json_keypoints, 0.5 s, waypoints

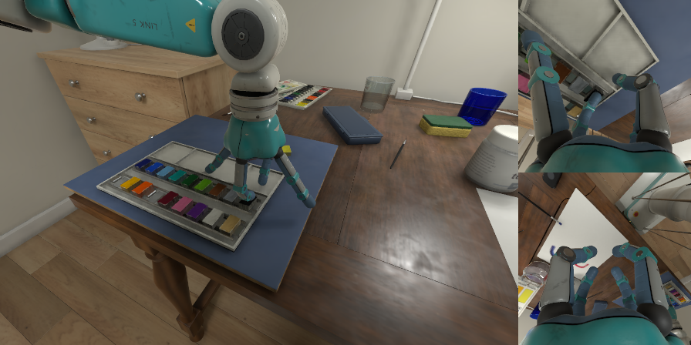R 335 -271 209, 1 1 -100, 0 100 1, 34, tips 0 -24 123, 24 0 123, 0 24 123, -24 0 123. L 390 180 32, 0 -1 -100, 100 2 0, 27, tips 0 24 123, 91 0 113, 0 -17 121, -90 0 114. Base. Head 29 37. Camera 152 42 266, 70 39 -60, 48 -87 0
{"right": {"points": [334.3, -272.0, 329.0, 335.0, -297.9, 208.8, 335.0, -244.1, 209.2], "thumb": [0.0, -23.5, 123.3], "index": [23.7, 0.0, 123.3], "middle": [0.0, 23.7, 123.2], "ring": [-23.6, 0.0, 123.3]}, "left": {"points": [390.3, 180.9, 151.7, 413.6, 180.8, 31.6, 366.7, 179.6, 31.7], "thumb": [0.0, 23.7, 123.1], "index": [91.1, 0.0, 113.0], "middle": [0.0, -16.6, 120.6], "ring": [-89.9, 0.0, 113.9]}, "base": [0.0, 0.0, 0.000], "head": [0.505, 0.639]}

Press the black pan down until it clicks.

{"right": {"points": [335.6, -271.5, 328.9, 336.1, -297.5, 208.7, 336.2, -243.7, 209.1], "thumb": [0.0, -23.7, 123.0], "index": [24.0, 0.0, 123.5], "middle": [0.0, 24.0, 123.5], "ring": [-24.0, 0.0, 123.5]}, "left": {"points": [363.3, 180.8, 160.6, 400.1, 181.5, 40.6, 326.7, 179.6, 40.6], "thumb": [0.0, 23.5, 123.1], "index": [95.7, 0.0, 108.5], "middle": [0.0, -42.5, 128.8], "ring": [-95.3, 0.0, 109.1]}, "base": [-0.2, 0.1, 0.000], "head": [0.508, 0.638]}
